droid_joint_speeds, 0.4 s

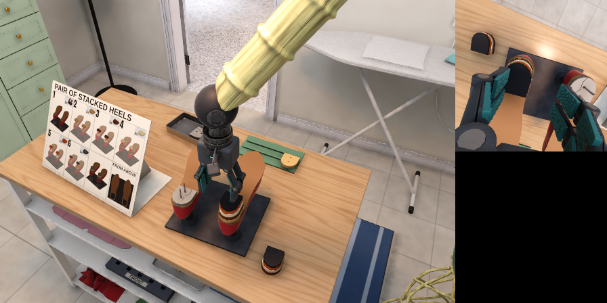R joints 144 -7 11 103 -1 -40 115, 726 -66 1074, -1 0 -100, 98 -20 -1, 70. Torso joints 709. Base. Camera 582 482 1693, 16 -73 -67, -98 -21 -1

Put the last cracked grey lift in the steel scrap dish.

[-0.28, 0.07, -0.10, -0.52, -0.06, -0.26, -0.10, 0.37, 0.001, 0.000, 0.000, 0.000]
